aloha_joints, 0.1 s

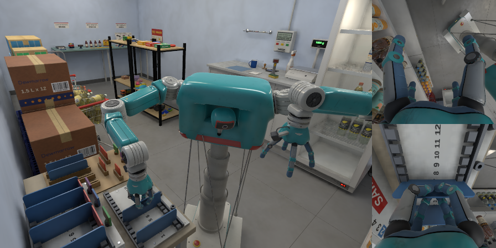R joints 74 45 -70 82 86 -85 -51, 525 -200 884, -2 4 -100, -21 98 4, 6, tips 0 -10 122, 10 0 123, 0 10 123, -10 0 122. L joints 92 72 -64 116 -70 98 -24, 389 251 1091, 0 0 -100, 0 -100 0, 126, tips 0 73 123, 73 0 123, 0 -73 123, -73 0 123. Torso joints 432. Base. Camera 1020 93 1485, -86 -24 -45, -29 96 3
[1.613, 1.260, -1.117, 2.023, -1.215, 1.708, -0.414, 1.00, 0.000, 0.073, 0.123, 0.073, 0.000, 0.123, 0.000, -0.073, 0.123, -0.073, 0.000, 0.123, 1.288, 0.778, -1.215, 1.425, 1.495, -1.478, -0.896, 0.05, 0.000, -0.010, 0.122, 0.010, 0.000, 0.123, 0.000, 0.010, 0.123, -0.010, 0.000, 0.122, 0.432, 0.000, 0.000, 0.000]

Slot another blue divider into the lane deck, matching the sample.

[1.613, 1.261, -1.117, 2.024, -1.215, 1.708, -0.414, 1.00, 0.000, 0.073, 0.123, 0.073, 0.000, 0.123, 0.000, -0.073, 0.123, -0.073, 0.000, 0.123, 1.295, 0.782, -1.210, 1.431, 1.500, -1.489, -0.892, 0.08, 0.000, -0.013, 0.121, 0.013, 0.000, 0.122, 0.000, 0.013, 0.122, -0.013, 0.000, 0.121, 0.432, 0.000, 0.000, 0.000]
